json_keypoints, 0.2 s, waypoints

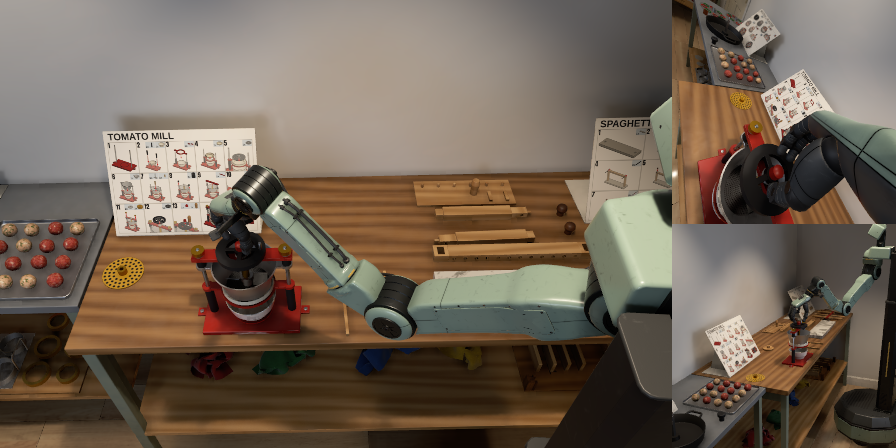R 369 666 1072, 5 -5 -100, 73 69 0, 45, tips 20 24 149, 31 88 150, 8 88 150, -13 48 79. Base. Camera -423 374 1948, 70 7 -72, 8 -100 -2
{"arm": {"points": [362.8, 672.4, 1192.0, 344.9, 644.1, 1072.2, 392.4, 688.9, 1072.3], "thumb": [19.6, 23.7, 148.8], "index": [30.7, 88.1, 149.6], "middle": [8.3, 88.3, 149.7], "ring": [-13.4, 48.1, 79.5]}, "base": [0.0, 0.0, 0.000]}

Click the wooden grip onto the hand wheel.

{"arm": {"points": [370.0, 662.8, 1211.8, 351.9, 634.4, 1092.0, 399.7, 679.5, 1092.1], "thumb": [19.5, 24.0, 148.7], "index": [30.7, 88.3, 149.7], "middle": [8.4, 88.4, 149.6], "ring": [-13.4, 48.1, 79.6]}}
